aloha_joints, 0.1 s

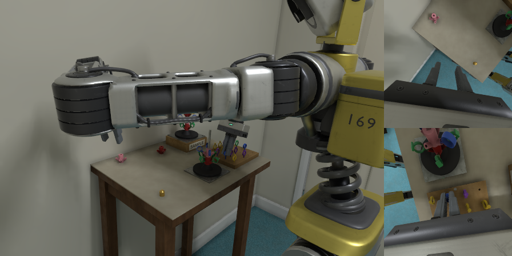R joints 87 47 -112 108 92 -50 -36, 396 -128 46, -2 34 -94, 100 5 0, 7. L joints 81 66 -80 95 -82 75 -33, 485 297 173, 17 -30 -94, -88 -48 0, 36. Torso joints 422. Base. Camera -187 648 454, 67 -67 -31, -70 -72 5
[1.419, 1.145, -1.396, 1.667, -1.439, 1.313, -0.580, 0.33, 1.514, 0.822, -1.960, 1.893, 1.604, -0.880, -0.622, 0.06, 0.422, 0.000, 0.000, 0.000]

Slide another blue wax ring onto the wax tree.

[1.418, 1.145, -1.396, 1.666, -1.439, 1.311, -0.581, 0.33, 1.585, 0.832, -1.919, 1.935, 1.663, -0.982, -0.662, 0.06, 0.422, 0.000, 0.000, 0.000]
